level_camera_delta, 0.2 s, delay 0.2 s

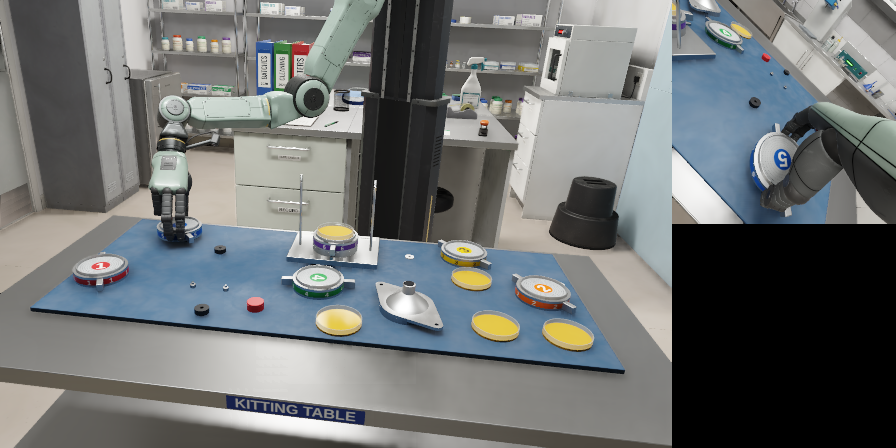R -343 469 1103, 0 100 0, 11 0 -99, 93, tips 20 1 149, 31 112 150, 8 112 150, -14 49 71. Base. Camera 510, 2 38 92, 100 -4 0

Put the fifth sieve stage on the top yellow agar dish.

R516425498500509499485t501524501i499487501m500488500r500502496 B500500500
